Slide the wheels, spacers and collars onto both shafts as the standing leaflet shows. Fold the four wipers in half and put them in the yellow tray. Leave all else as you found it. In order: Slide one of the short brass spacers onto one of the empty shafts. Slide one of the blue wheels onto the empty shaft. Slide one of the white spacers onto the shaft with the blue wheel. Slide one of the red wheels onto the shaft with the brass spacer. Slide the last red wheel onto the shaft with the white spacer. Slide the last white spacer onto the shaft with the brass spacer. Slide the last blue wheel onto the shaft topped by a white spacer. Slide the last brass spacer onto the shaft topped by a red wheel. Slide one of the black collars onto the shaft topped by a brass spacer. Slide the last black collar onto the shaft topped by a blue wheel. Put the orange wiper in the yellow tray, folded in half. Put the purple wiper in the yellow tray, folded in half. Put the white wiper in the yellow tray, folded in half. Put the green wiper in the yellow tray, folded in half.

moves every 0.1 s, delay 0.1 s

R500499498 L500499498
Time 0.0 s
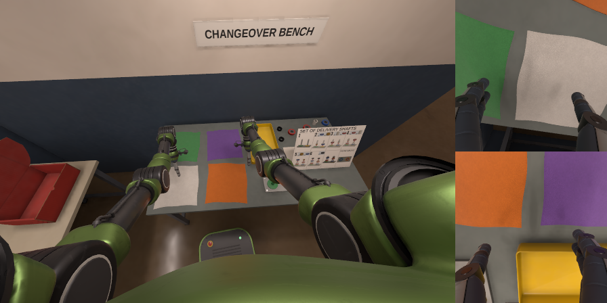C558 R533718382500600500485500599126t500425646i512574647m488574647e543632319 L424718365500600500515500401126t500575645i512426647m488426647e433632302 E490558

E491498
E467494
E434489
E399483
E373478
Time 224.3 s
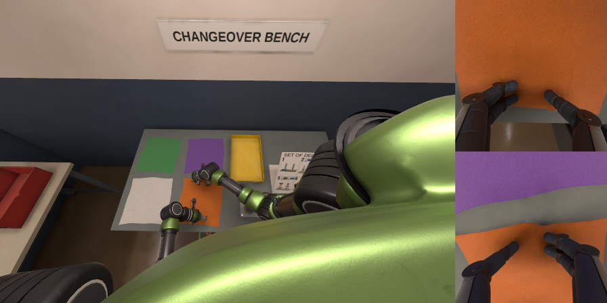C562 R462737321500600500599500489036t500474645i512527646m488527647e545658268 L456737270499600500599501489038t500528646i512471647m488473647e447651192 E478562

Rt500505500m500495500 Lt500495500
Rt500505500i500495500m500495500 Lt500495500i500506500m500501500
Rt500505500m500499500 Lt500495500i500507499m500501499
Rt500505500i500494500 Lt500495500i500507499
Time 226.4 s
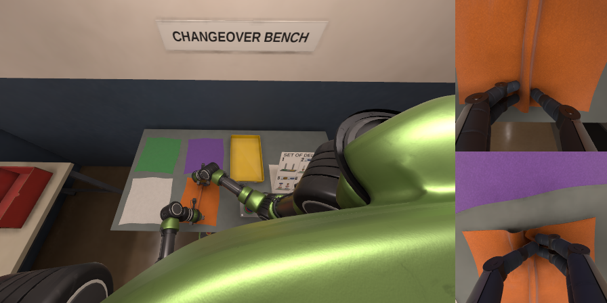C562 R461738321499600500599501489000t500503639i512514644m488515644e544658268 L456737270500600500599500489015t500507647i512474647m488475646e447651192 E478562

Rm500482493 Lt500476483i500524491m500522492
Lt500481487i500519493
Lm500517494
Rt500517489
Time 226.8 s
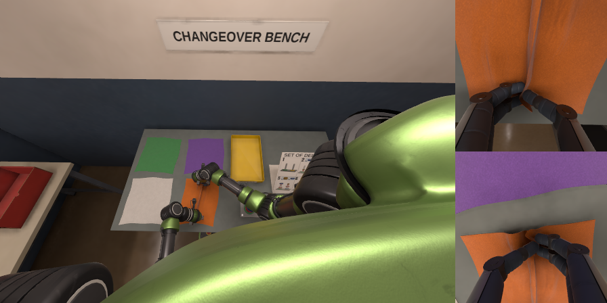C562 R462738321500600500599500489000t500503639i512514644m488515645e545658268 L456738270500600500599500489000t500496640i512482644m488483644e447651192 E478562

Rm500482492 Lm500517494
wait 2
R501499499 L501499499
R501497499 L501497499t500481487
R500494499 L501494499
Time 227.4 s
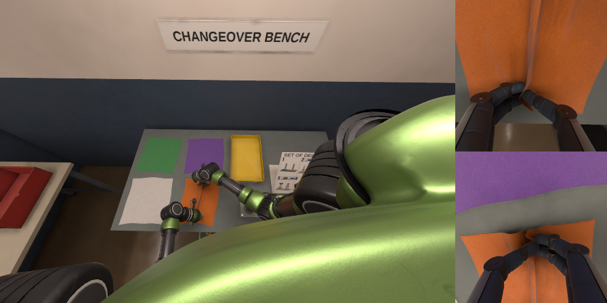C562 R462737321500600500599500489000t500503640i512514645m488515645e545658268 L456738270500600500599500489000t500496640i512483645m488483645e447651192 E478562

R500492500m500481492 L500492500
R500489500i500483493 L500490499m500517493
R501488500 L500488499
R501485499 L500486499
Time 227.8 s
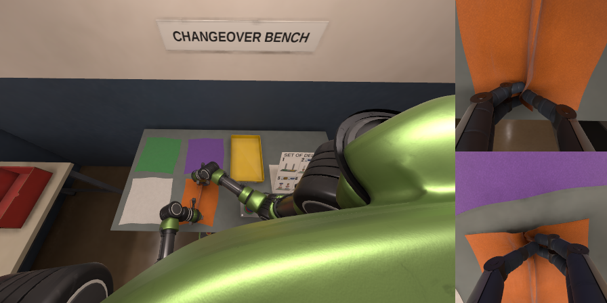C562 R462735321500600500599500489000t500503640i512514645m488515645e545658268 L456735270500600500599500489000t500495640i512482645m488483645e447650191 E478562

R501484499 L501484499
R500483499i500483492 L501483499
R500483499 L501483499
R500484500 L500484500
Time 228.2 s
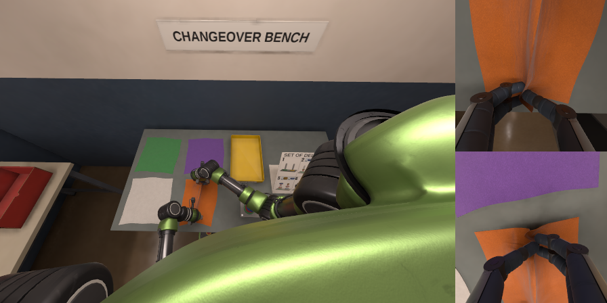C562 R462730321499600500599501489000t500503640i512514645m488515645e546658267 L456730270500600500599500489000t500495640i512482645m488483645e447650190 E478562

R501486500 L500486500
R501491500
hold
hold
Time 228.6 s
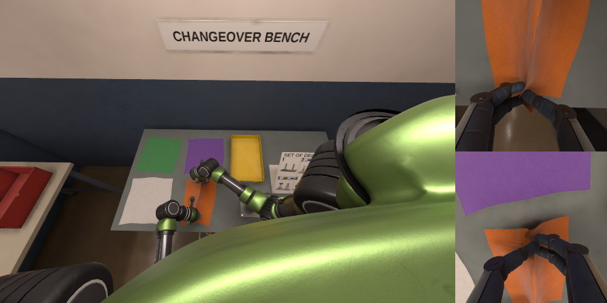C562 R462725321499600500599501489000t500503640i512514645m488515645e547658266 L456725270500600500599500489000t500495640i512482645m488483645e448649189 E478562

hold
R500493500 L500492499
R501484500501500499500 L500484499
R501473500 L500472499
R502464500 L501464500
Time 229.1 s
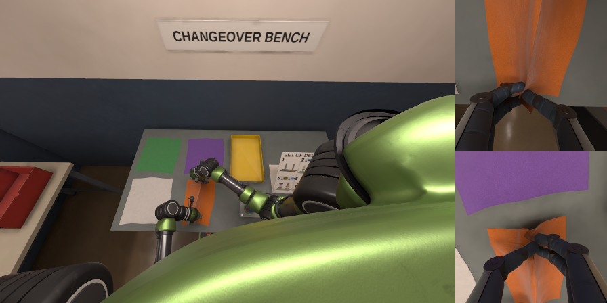C562 R462722321500600500599500489000t500503640i512514645m488515645e547658266 L456722270500600500599500489000t500495640i512482645m488483645e448649188 E478562

R502459500 L502459501
R503458502 L503458503
R507463510 L507463510
R512469519 L513469519
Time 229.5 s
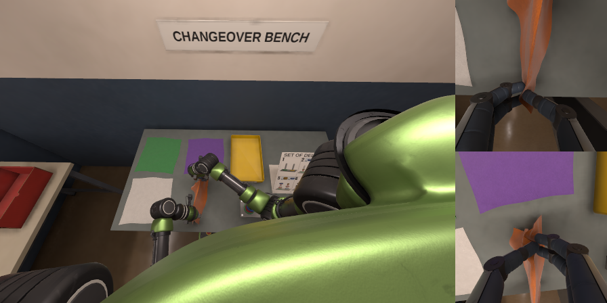C562 R462709321500600501599500489000t500503640i512514645m488515645e548658266 L456709271500600500599500489000t500495640i512482645m488483645e447649187 E478562

R516476528 L518476528499499499500
R519482533500499500500 L521482532
R520486536 L522486535
R521489536500499500500 L522489535500499500500
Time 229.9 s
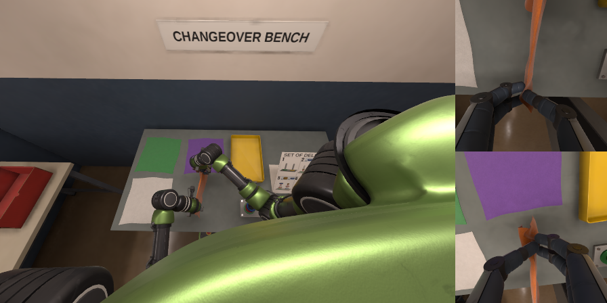C562 R467702329500600501599500490000t500503640i512514645m488515645e546658268 L461702278500600500599500490000t500495640i512482645m488483645e443652194 E478562

R520491536500499500500 L522492536
R521494536 L522494536
R520496537500499499500 L523496537501499500500
R520497537 L522496537
